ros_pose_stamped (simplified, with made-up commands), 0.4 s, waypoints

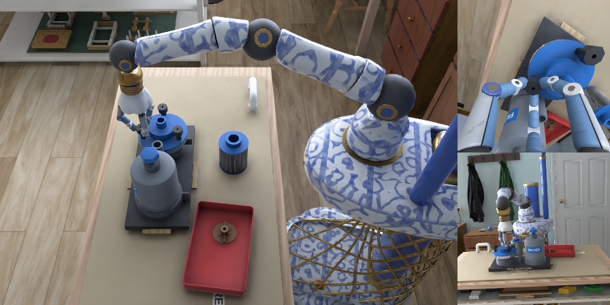R 694 81 962, 1 1 -100, -98 -20 -1, 22, tips 0 -20 146, 16 9 146, -16 9 146. Base. Camera 268 817 1874, 14 -60 -78, -97 -23 0
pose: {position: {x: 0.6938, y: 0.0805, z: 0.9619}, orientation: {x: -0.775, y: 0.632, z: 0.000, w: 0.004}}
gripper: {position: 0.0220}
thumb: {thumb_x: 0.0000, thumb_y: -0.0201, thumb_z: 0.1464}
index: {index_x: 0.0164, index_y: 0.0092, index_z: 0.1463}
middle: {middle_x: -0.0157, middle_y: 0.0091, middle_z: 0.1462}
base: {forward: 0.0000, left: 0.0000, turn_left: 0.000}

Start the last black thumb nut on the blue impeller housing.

pose: {position: {x: 0.6943, y: 0.0806, z: 0.9575}, orientation: {x: -0.731, y: 0.682, z: 0.000, w: 0.004}}
gripper: {position: 0.0068}
thumb: {thumb_x: 0.0000, thumb_y: -0.0072, thumb_z: 0.1404}
index: {index_x: 0.0040, index_y: -0.0012, index_z: 0.1392}
middle: {middle_x: -0.0022, middle_y: -0.0013, middle_z: 0.1384}
